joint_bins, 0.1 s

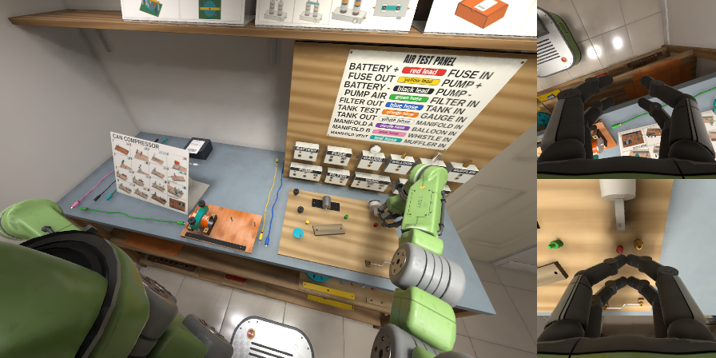R joints 18 17 63 17 139 120 -150, 586 -360 84, 0 1 -100, 2 -100 -1, 0, tips 19 -6 146, 18 7 146, -18 7 146, -18 -6 146. L joints 73 -24 82 62 61 -148 -121, 205 585 149, 3 12 -99, 32 94 12, 37, tips 18 27 146, 18 -27 147, -18 -26 146, -18 26 146. Torso joints 765. Base. Camera 115 17 750, 65 15 -74, 23 -97 0

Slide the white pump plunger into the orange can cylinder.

128 130 126 127 128 127 128 0 128 128 128 128 128 128 128 128 128 128 128 128 127 128 128 128 128 128 129 76 128 128 128 128 128 128 128 128 128 128 128 128 128 128 128 128
